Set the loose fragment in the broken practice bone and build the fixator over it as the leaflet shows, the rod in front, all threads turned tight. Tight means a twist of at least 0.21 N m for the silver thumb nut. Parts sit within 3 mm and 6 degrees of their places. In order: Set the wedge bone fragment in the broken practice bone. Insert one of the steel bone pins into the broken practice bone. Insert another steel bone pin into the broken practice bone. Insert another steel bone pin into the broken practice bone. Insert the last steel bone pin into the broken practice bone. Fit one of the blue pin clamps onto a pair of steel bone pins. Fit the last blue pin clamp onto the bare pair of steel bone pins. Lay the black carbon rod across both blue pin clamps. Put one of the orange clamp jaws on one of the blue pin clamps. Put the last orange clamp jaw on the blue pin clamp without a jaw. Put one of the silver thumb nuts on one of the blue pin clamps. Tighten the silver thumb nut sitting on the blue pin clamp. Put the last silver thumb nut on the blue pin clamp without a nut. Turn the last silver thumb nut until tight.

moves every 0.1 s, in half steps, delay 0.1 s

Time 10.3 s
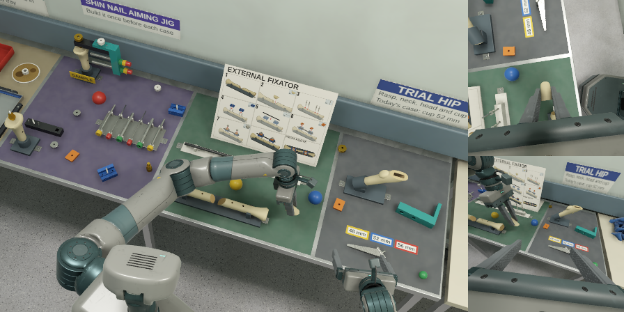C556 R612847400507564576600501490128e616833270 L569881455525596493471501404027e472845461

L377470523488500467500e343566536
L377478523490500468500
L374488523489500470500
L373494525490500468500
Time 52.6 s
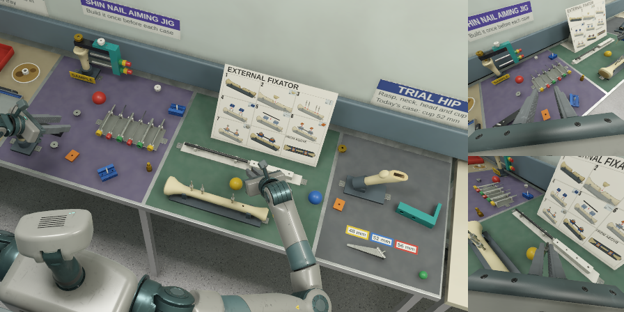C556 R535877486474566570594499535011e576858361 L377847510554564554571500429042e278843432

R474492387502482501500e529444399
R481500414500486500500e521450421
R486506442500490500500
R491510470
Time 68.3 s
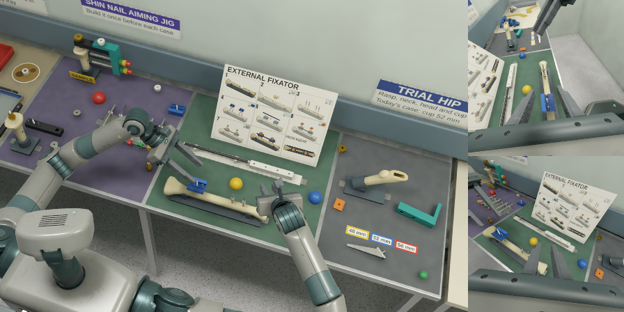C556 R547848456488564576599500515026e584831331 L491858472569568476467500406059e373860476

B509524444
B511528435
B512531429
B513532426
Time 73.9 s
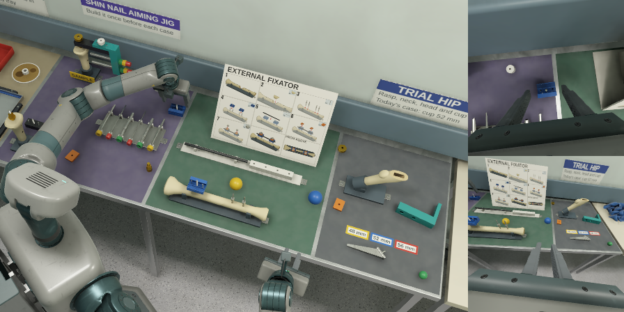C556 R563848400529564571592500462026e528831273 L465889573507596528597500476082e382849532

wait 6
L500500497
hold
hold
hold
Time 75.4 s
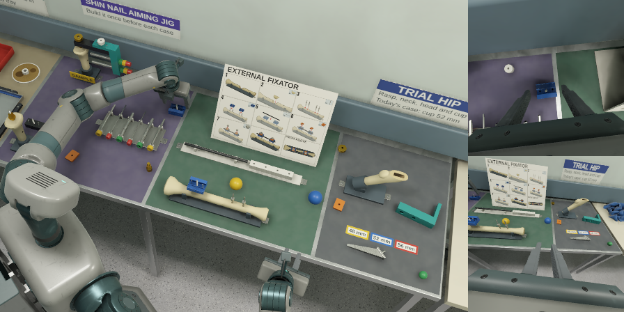C556 R563848400529564571592500462026e528831273 L465892573507596528597500476082e382850531

L499548502
L499532502
L499518502
L498508499
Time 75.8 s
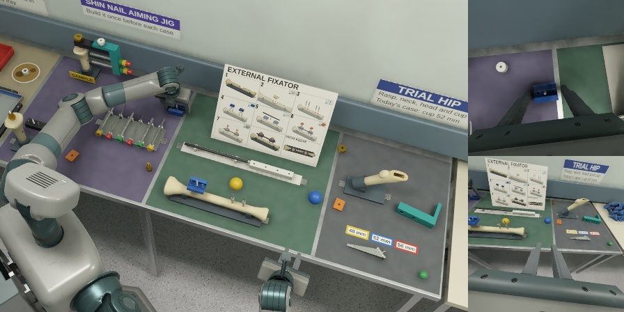C556 R563848400529564571592500462026e528831273 L466901574507596528597500476082e381854530

hold
hold
L497498500500500500460
L497498500500500500460
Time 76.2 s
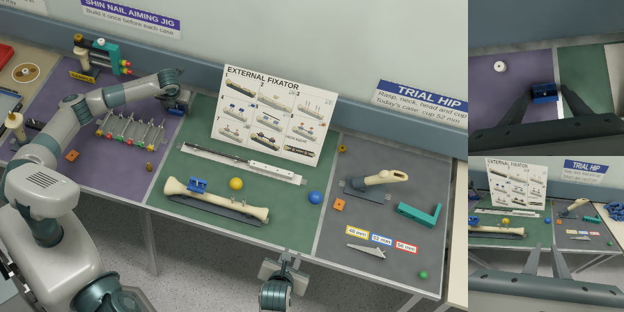C556 R563848400529564571592500462026e528831273 L466903573507596528597500476082e381855530

L497498500500500500460
L498498499500500500490
L498496499500498500490
L498484499500498500490
L498470499
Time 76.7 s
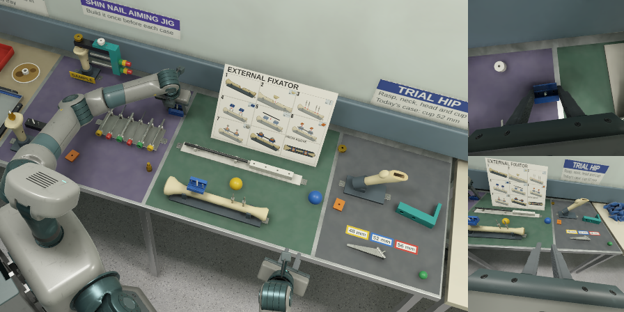C556 R563848400529564571592500462026e528831273 L466903574507596528597500476060e381854530

L498448499
L497434500
L497434500
L498448499
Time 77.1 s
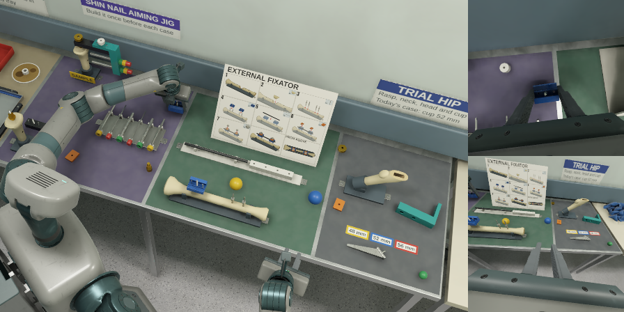C556 R563848400529564571592500462026e528831273 L466895574507596528597500477060e382851531

L498468499
hold
hold
hold
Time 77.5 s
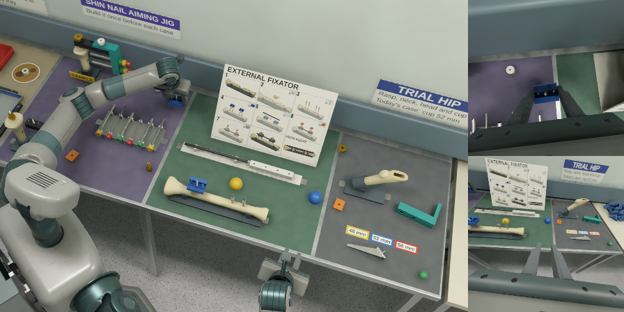C556 R563848400529564571592500462026e528831273 L466889574506596528597500477060e383848532

L501496496501506498500
L505492491501514498500
L510488482500524500500
L515484473500534500500
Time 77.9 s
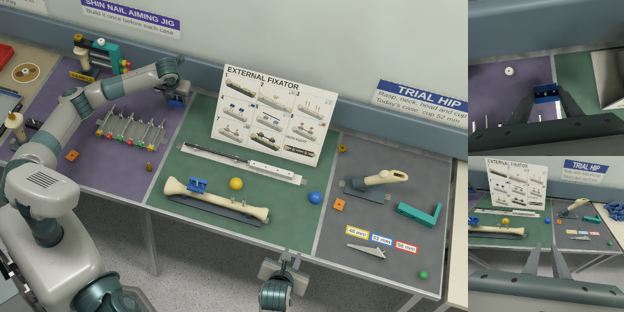C556 R563848400529564571592500462026e528831273 L466888573508596528596500472060e382848532

L518482466498540499500
L521480463498544499500
L523480460498546499500
L526480456500546500500
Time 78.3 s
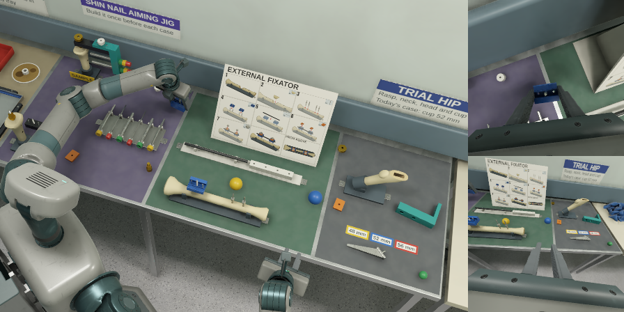C556 R563848400529564571592500462026e528831273 L470885567515596525586500449060e381847533

L528482451500546500500
L528482448500546500500
L529484446500546500500
L530482445500546500500
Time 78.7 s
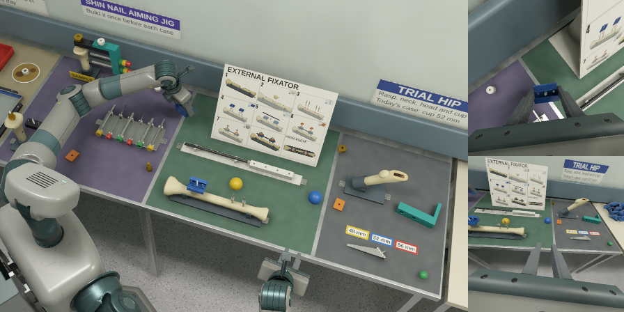C556 R563848400529564571592500462026e528831273 L475883558521596520568500427060e381846533

L533482442500546500500
L533482439498546499500
L534482437498546499500
L532482436498546499500e534502494
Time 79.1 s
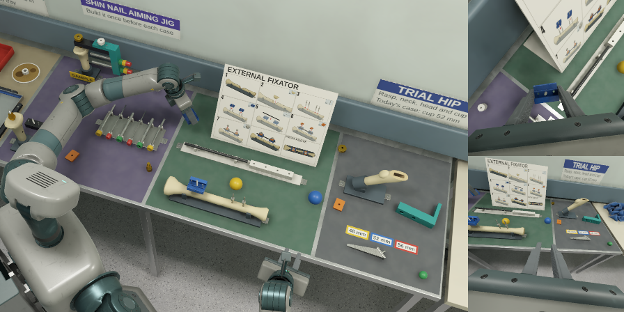C556 R563848400529564571592500462026e528831273 L481880548526596513545500411060e384845533

L534482434500544500500
L534482434500544500500
L535482433500546500500
L535484433500546500500
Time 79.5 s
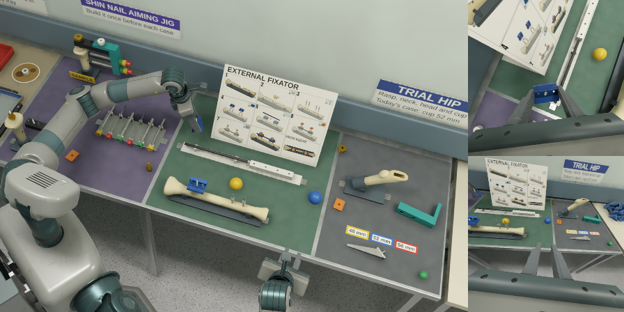C556 R563848400529564571592500462026e528831273 L488877536529596506518500402060e389845532

L535484430500546500500
L535484430500546500500
L535484430500546500500
L535482430500546500500
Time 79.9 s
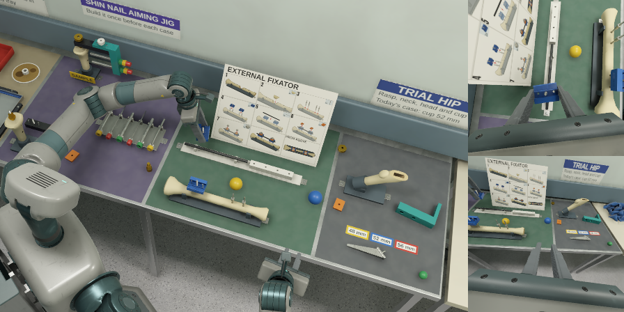C556 R563848400529564571592500462026e528831273 L494875524529596498490501401060e396844531

L535484430500546500500
L533484429498546499500
L535484430498546499500
L535484430500546500500
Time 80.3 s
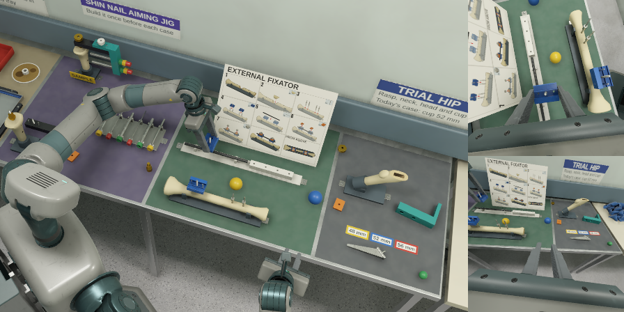C556 R563848400529564571592500462026e528831273 L501872512527596489462500408060e405843528

L533486432500544500500e554474485
L532486430500544500500e551470485
L531486435500544500500e551472483
L531488435500546500500
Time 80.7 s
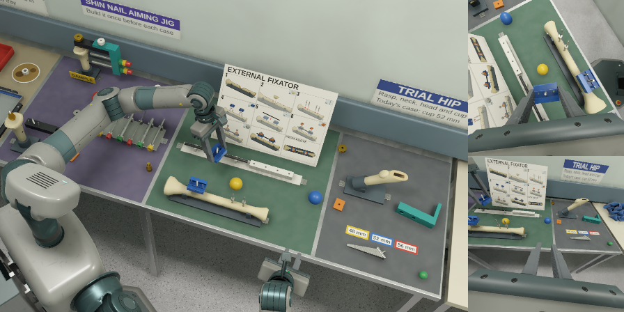C556 R564848400529564571592500462026e528831273 L507870499522596483438500422060e414839526

L530488436500546500500
L530488436498546499500
L528488438498546499500
L527490439500546500500e553466474
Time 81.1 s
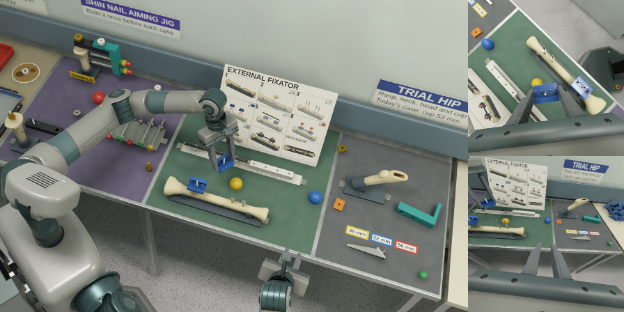C556 R564848400529564571592500462026e528831273 L513869488516596477418500443060e424835521

L524490442501546498500e549462476
L523490447501544498500
L522492448500544497500
L521494450500546500500
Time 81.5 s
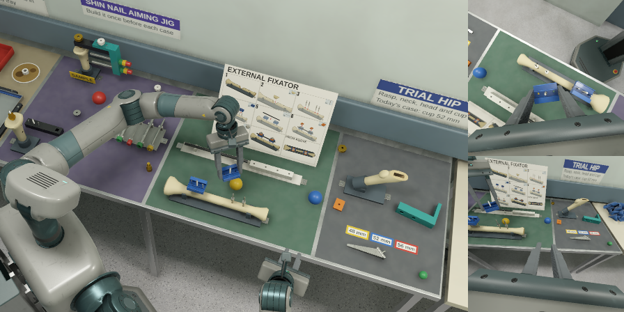C556 R563848400529564571592500462026e528831273 L519867476509596473404500471060e435829515

L521494453500546500500e551466464
L520496454500546500500e548462464
L518496460501544498500
L515498463501544498500
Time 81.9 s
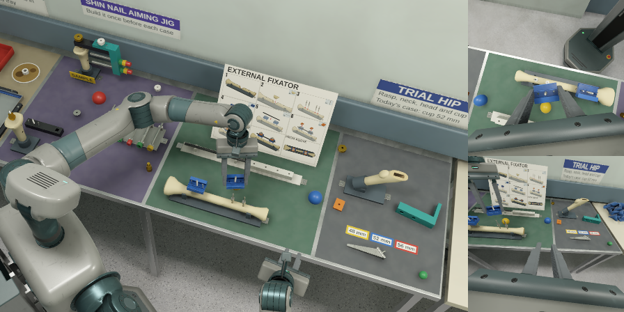C556 R564848400529564571592500462026e528831273 L522867469501596472400500496060e441825510

L512502466501544498500
L511504471500540500500e540484461
L508510478500532500500e530484470
L503514487500520500500e517486483
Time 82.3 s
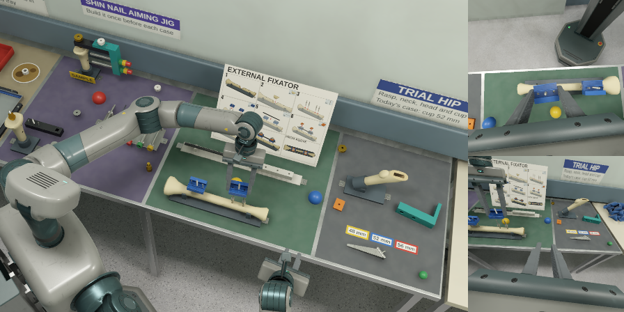C556 R564848400529564571592500462026e528831273 L525868463494596473402500522060e448822504

L499514494e506496492
L497512497500504497500e505502497
hold
hold
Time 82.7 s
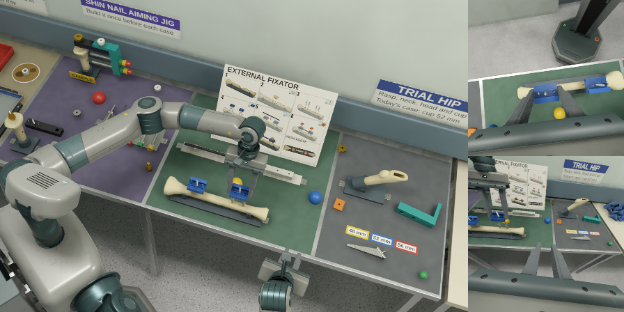C556 R563848400529564571592500462026e528831273 L526871462493596473404501529060e450821502

L497498500500500500500
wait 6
L496496502
hold
hold
L496498499499500502500
L496502499496500502500
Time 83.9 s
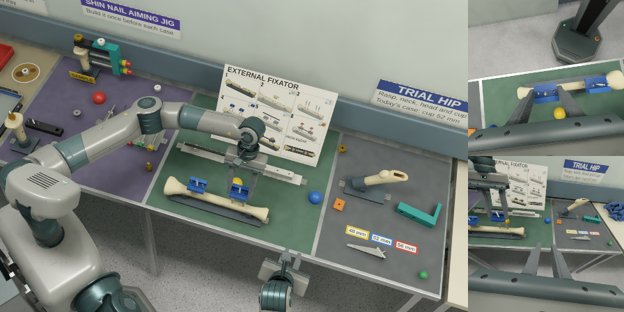C556 R563848400529564571592500462026e528831273 L526871462493596473404501529060e449821503

L496504499
L497506500
L497510500
L497516500
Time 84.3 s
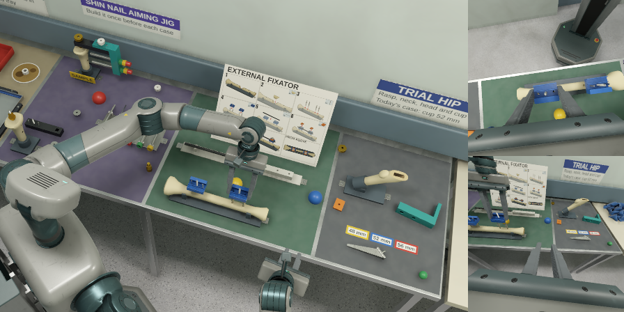C556 R564848400529564571592500462026e528831273 L525872462492596472404500529060e450822502

L496524499
L497528500
L497528500
L497524500
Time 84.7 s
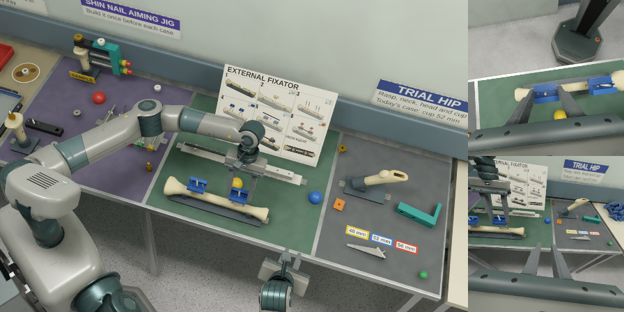C556 R563848400529564571592500462026e528831273 L525877462492596472404500529060e449824502

L497516500
L497510500
hold
hold
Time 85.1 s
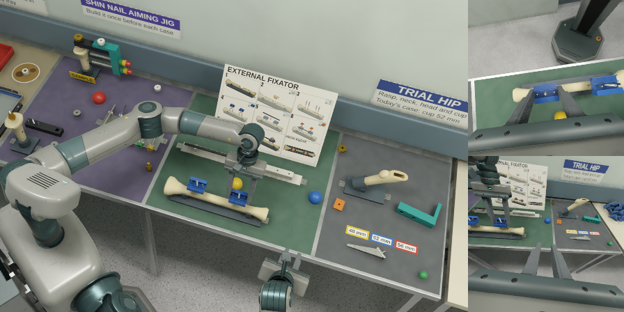C556 R563848400529564571592500462026e528831273 L525880462492596472404500529060e449826502

hold
L496498499500502500514
hold
L497496500
hold
